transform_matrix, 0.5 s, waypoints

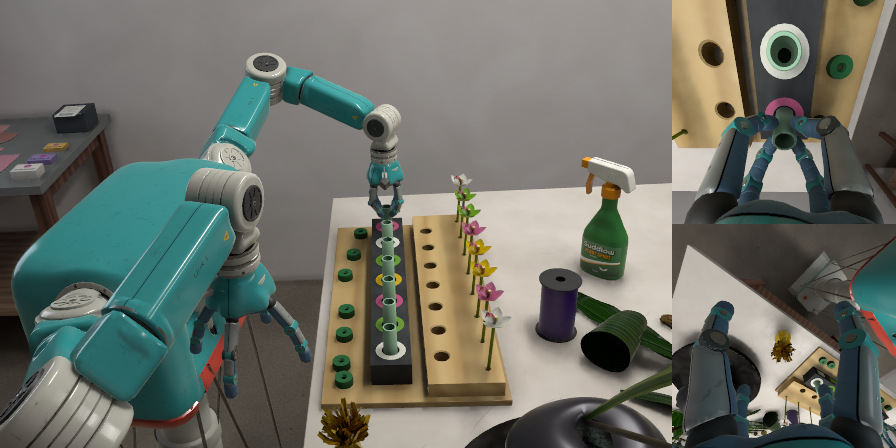R 270 -261 310, 0 0 -100, 0 100 0, 126, tips 0 -73 123, 72 0 123, 0 72 123, -72 0 123. L 326 525 102, 1 -2 -100, -59 -81 1, 21, tips 0 18 123, 17 0 123, 0 -16 124, -17 0 124. Base. Camera 562 -931 869, -21 85 -47, 98 20 -7
right matrix: -1.000 0.001 -0.003 0.270 0.001 1.000 0.001 -0.261 0.003 0.001 -1.000 0.310; gripper: 0.126; thumb: 0.000 -0.073 0.123; index: 0.072 0.000 0.123; middle: 0.000 0.072 0.123; ring: -0.072 0.000 0.123
left matrix: 0.807 -0.590 0.010 0.326 -0.590 -0.807 -0.019 0.525 0.019 0.009 -1.000 0.102; gripper: 0.021; thumb: 0.000 0.018 0.123; index: 0.017 0.000 0.123; middle: 0.000 -0.016 0.124; ring: -0.017 0.000 0.124
base: 0.000 0.000 0.000

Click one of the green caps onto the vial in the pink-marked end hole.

left matrix: 0.792 -0.611 0.006 0.326 -0.611 -0.792 -0.020 0.525 0.017 0.013 -1.000 0.112; gripper: 0.050; thumb: 0.000 0.033 0.123; index: 0.033 0.000 0.123; middle: 0.000 -0.033 0.124; ring: -0.033 0.000 0.123
